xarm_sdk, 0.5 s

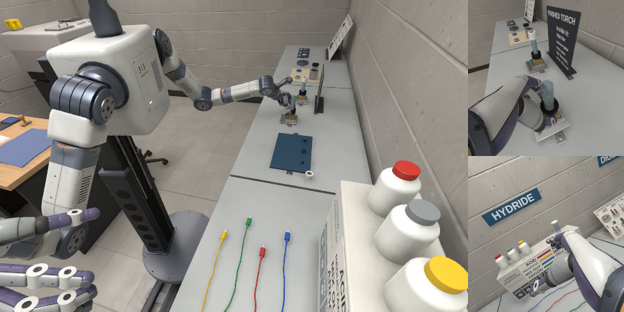R 262 -539 1273, 82 45 -35, 54 -82 21, 96, tips 15 -12 123, 21 106 124, 4 106 125, -13 107 122, -28 104 102. L 633 429 918, 49 -15 -86, -28 -96 0, 50, tips 15 -14 124, 24 -79 126, 6 -79 125, -10 -40 66, -22 -40 59. Base. Camera 464 -655 1513, -11 75 -65, 99 9 -6
right.set_servo_cartesian([261.6, -538.8, 1272.5, 148.6, -66.0, 62.4])
right.set_gripper_position(850)
right.move_thumb(14.9, -12.0, 123.1)
right.move_index(21.1, 105.6, 124.2)
right.move_middle(3.9, 106.3, 125.3)
right.move_ring(-12.5, 106.7, 121.6)
right.move_little(-28.1, 104.4, 102.2)
left.set_servo_cartesian([633.1, 428.9, 918.4, 179.7, -30.6, -16.2])
left.set_gripper_position(440)
left.move_thumb(14.9, -14.4, 124.5)
left.move_index(23.7, -79.4, 125.7)
left.move_middle(6.3, -78.8, 125.1)
left.move_ring(-9.9, -40.5, 65.9)
left.move_little(-21.9, -39.5, 59.0)
base.move(0.0, 0.0, 0.0)

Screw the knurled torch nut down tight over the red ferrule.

right.set_servo_cartesian([261.8, -538.8, 1272.5, 148.6, -66.0, 62.4])
left.set_servo_cartesian([634.0, 425.4, 916.5, 179.5, -30.0, 33.4])
left.move_thumb(14.6, -13.9, 124.5)
left.move_index(23.6, -79.2, 125.7)
left.move_middle(6.3, -78.7, 125.1)
left.move_ring(-9.9, -40.4, 65.5)
left.move_little(-20.8, -39.6, 59.7)
